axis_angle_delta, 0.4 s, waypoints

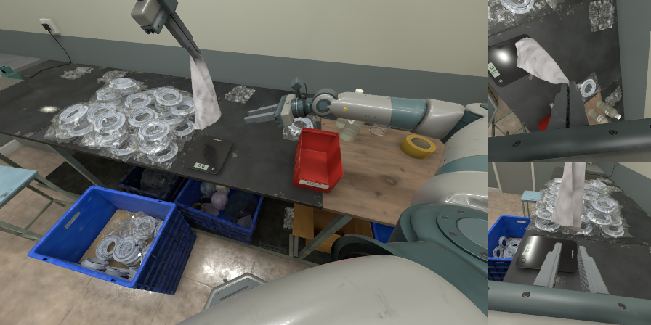R 636 -254 1113, 59 69 -41, 76 -65 0, 30. L 736 -110 1319, 23 -48 -85, 58 -63 51, 2. Camera 128 -31 1507, 60 -23 -77, -37 -93 0

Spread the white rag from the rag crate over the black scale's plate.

right position: 3.0 0.3 0.3; rotation: 0.02 0.00 1.00 17.0
left position: 0.0 0.0 0.0; rotation: -0.19 0.58 0.80 0.1; gripper: 0.0
